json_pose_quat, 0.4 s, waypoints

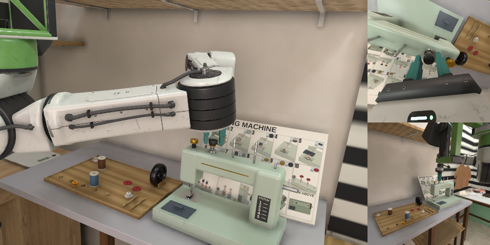R 862 -134 255, 0 0 -100, -61 79 0, 36. Base. Camera 126 -556 540, 78 57 -27, 60 -79 6
{"arm": {"position": [0.862, -0.134, 0.255], "rotation": [0.000, -0.323, 0.946, 0.002], "gripper": 0.036}, "base": [0.000, 0.000, 0.000]}

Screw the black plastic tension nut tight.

{"arm": {"rotation": [0.000, -0.696, 0.718, -0.001]}}
